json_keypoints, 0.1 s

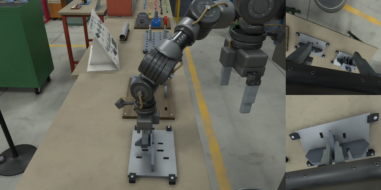R 619 -6 906, -1 1 -100, -14 -99 -1, 8. L 423 141 1172, 0 0 -100, 0 100 0, 110. Camera 684 610 1482, -8 -84 -54, -100 9 0
{"right": {"points": [619.4, -6.9, 1025.6, 620.7, 7.6, 905.7, 616.8, -19.9, 905.5]}, "left": {"points": [422.7, 141.2, 1291.7, 422.6, 206.3, 1171.7, 422.7, 76.3, 1171.6]}}

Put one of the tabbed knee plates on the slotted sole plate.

{"right": {"points": [617.9, -7.8, 1021.7, 618.8, 2.8, 901.8, 615.9, -17.0, 901.6]}, "left": {"points": [422.2, 141.7, 1292.1, 422.0, 206.8, 1172.1, 422.3, 76.8, 1172.1]}}
